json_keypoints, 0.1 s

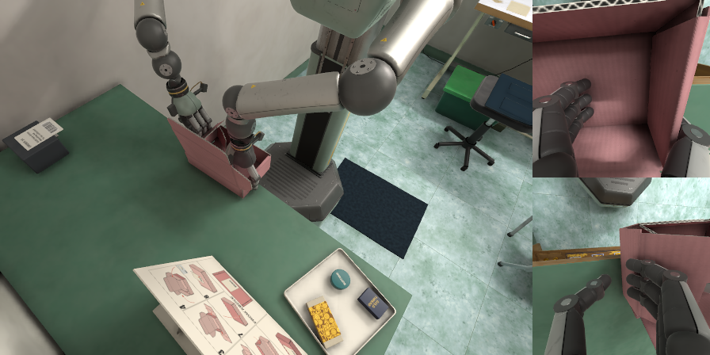R 476 -178 847, -2 31 -95, -9 95 31, 21, tips 0 -24 145, 23 15 144, 0 15 144, -23 14 144. L 485 21 801, 0 1 -100, 9 100 1, 92, tips 0 60 144, 23 -50 147, 0 -50 147, -23 -48 147. Base. Camera 867 365 1577, -46 -30 -84, -63 78 7
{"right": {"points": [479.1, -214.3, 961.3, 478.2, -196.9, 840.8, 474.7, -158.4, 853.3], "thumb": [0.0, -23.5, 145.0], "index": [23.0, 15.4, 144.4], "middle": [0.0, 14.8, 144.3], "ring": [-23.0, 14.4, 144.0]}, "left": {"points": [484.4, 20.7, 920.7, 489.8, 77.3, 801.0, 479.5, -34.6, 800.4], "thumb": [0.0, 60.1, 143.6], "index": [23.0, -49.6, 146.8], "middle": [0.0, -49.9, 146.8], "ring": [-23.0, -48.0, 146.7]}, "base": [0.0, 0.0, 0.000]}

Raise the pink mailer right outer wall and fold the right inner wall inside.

{"right": {"points": [474.2, -182.0, 940.6, 474.1, -194.4, 818.2, 468.8, -140.3, 825.0], "thumb": [0.0, -23.4, 145.0], "index": [23.0, 29.6, 148.4], "middle": [0.0, 29.9, 148.3], "ring": [-23.0, 29.5, 149.0]}, "left": {"points": [482.1, 9.8, 915.3, 487.1, 61.5, 796.5, 477.9, -36.2, 794.1], "thumb": [0.0, 36.8, 144.6], "index": [23.0, -40.9, 146.7], "middle": [0.0, -42.9, 146.7], "ring": [-23.0, -39.3, 146.6]}, "base": [0.1, 0.0, 0.000]}
